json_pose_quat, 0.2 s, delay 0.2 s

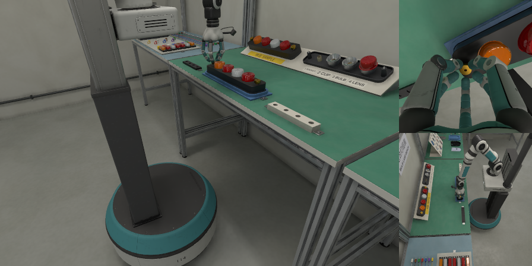R 417 157 879, 0 0 -100, -97 -24 0, 27, tips 0 -21 146, 20 -6 146, 12 17 146, -13 17 147, -20 -6 146. Base. Camera -92 -882 1167, 31 79 -53, 92 -40 -6
{"arm": {"position": [0.417, 0.157, 0.879], "rotation": [0.000, 0.786, -0.618, 0.001], "gripper": 0.027, "thumb": [0.000, -0.021, 0.146], "index": [0.020, -0.006, 0.146], "middle": [0.012, 0.017, 0.146], "ring": [-0.013, 0.017, 0.147], "little": [-0.020, -0.006, 0.146]}, "base": [0.000, 0.000, 0.000]}

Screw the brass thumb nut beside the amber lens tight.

{"arm": {"position": [0.416, 0.156, 0.871], "rotation": [0.001, 0.633, -0.774, 0.001], "gripper": 0.007, "thumb": [0.000, -0.016, 0.146], "index": [0.016, -0.005, 0.146], "middle": [0.009, 0.013, 0.146], "ring": [-0.010, 0.013, 0.147], "little": [-0.016, -0.005, 0.146]}}
